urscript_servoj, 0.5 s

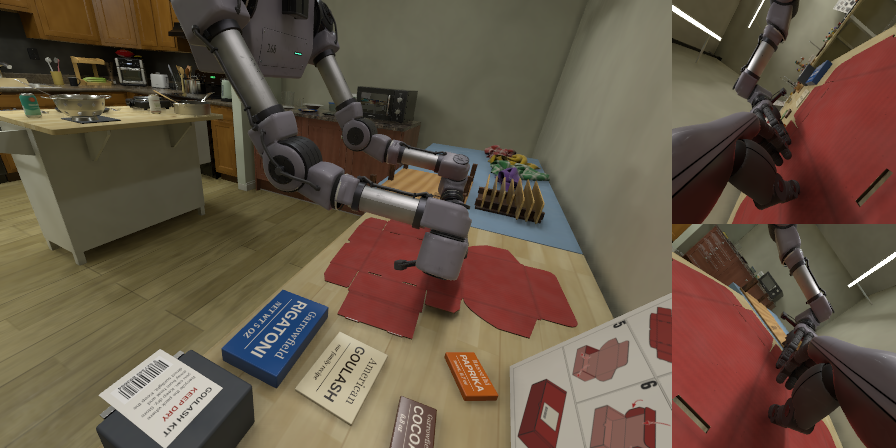R joints 27 -1 59 65 -81 -108, 545 -53 852, 24 47 -85, -13 88 45, 29, tips 15 25 124, 22 68 126, 5 69 125, -13 69 122, -33 69 109. L joints 27 -2 59 65 -81 -108, 544 47 851, 24 -47 -85, 13 88 -45, 28, tips 15 -25 125, 22 -68 126, 5 -68 126, -13 -69 122, -33 -69 109. Torso joints 554. Base. Camera 504 -727 1241, -30 85 -44, 93 37 7
servoj([0.4731, -0.0236, 1.0275, 1.1334, -1.4155, -1.8820]) # right
rq_move(179) # right
set_thumb([0.015, 0.025, 0.124]) # right
set_index([0.022, 0.068, 0.126]) # right
set_middle([0.005, 0.069, 0.125]) # right
set_ring([-0.013, 0.069, 0.122]) # right
set_little([-0.033, 0.069, 0.109]) # right
servoj([0.4735, -0.0322, 1.0218, 1.1305, -1.4112, -1.8903]) # left
rq_move(180) # left
set_thumb([0.015, -0.025, 0.125]) # left
set_index([0.022, -0.068, 0.126]) # left
set_middle([0.005, -0.068, 0.126]) # left
set_ring([-0.013, -0.069, 0.122]) # left
set_little([-0.033, -0.069, 0.109]) # left
set_torso([0.554])
set_base([0.000, 0.000, 0.0000])

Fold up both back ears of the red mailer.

servoj([0.4807, 0.0991, 1.1447, 1.1034, -1.5420, -1.6978]) # right
set_middle([0.005, 0.068, 0.125]) # right
set_little([-0.033, 0.070, 0.109]) # right
servoj([0.4771, 0.0868, 1.1508, 1.0871, -1.5409, -1.6965]) # left
set_thumb([0.015, -0.024, 0.125]) # left
set_middle([0.005, -0.068, 0.125]) # left
